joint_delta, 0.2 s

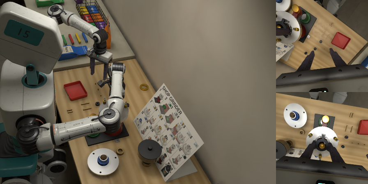R joints 97 -2 -88 76 -84 93 -112, 437 78 191, 0 0 -100, -17 98 1, 57. L joints 124 64 -112 118 -73 91 -77, 385 288 227, 0 0 -100, -78 62 0, 68. Torso joints 311. Base. Camera 171 -1042 1434, 23 68 -70, 97 -21 12

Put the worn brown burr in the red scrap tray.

R523499518492518523497490 B500500500
